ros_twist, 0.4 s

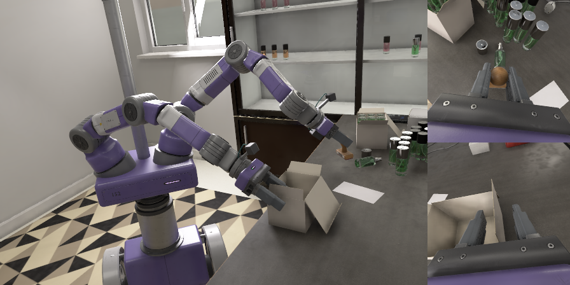R 606 352 843, 60 61 -51, 71 -70 -1, 50. L 368 671 855, 10 74 -66, 99 -14 -1, 30. Camera 1349 64 1331, -92 16 -37, 21 97 -12

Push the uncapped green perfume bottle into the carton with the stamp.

right_twist: {linear: {x: 0.014, y: 0.021, z: -0.029}, angular: {x: -0.12, y: 0.10, z: 0.00}}
right_gripper: {position: 0.050}
left_twist: {linear: {x: 0.000, y: 0.000, z: 0.000}, angular: {x: 0.00, y: 0.00, z: 0.00}}
left_gripper: {position: 0.028}
